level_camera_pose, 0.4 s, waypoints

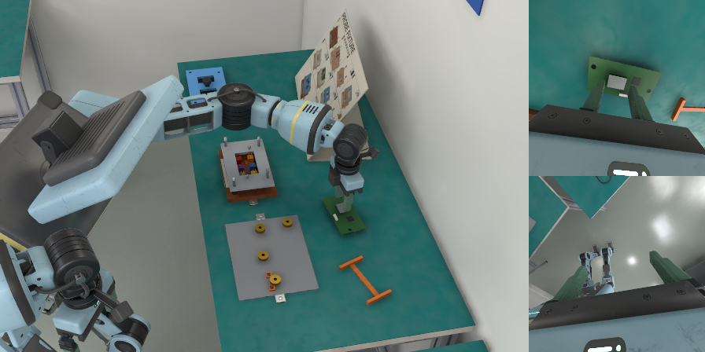R -287 990 620, 0 100 0, -29 0 -96, 110. L 217 1284 1222, 0 100 0, 32 0 -95, 42. Base. Camera 1337, 0 70 72, 100 0 0
R428748405500600500471500404110 L554821555500600500532500405042 B500500500

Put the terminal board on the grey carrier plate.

L554827556500600500532500405042
